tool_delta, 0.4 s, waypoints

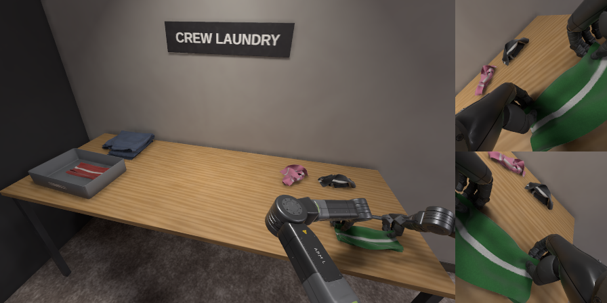R 685 718 573, 0 100 -3, 4 3 100, 0, tips 17 46 119, 21 61 124, 4 61 124, -13 61 122, -28 63 110. L 502 718 604, -1 100 -3, -31 -3 -95, 0, tips 18 -45 120, 21 -61 124, 4 -60 123, -13 -60 122, -28 -61 110. Base. Camera 733, 1 50 87, 100 -2 0

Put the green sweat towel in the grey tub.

R500495500500500500500t501517492i499483494m501492498r500496500l501496500 L500505500500500500499t501480490i499517494m500507498r500503500l500503500 B500500500
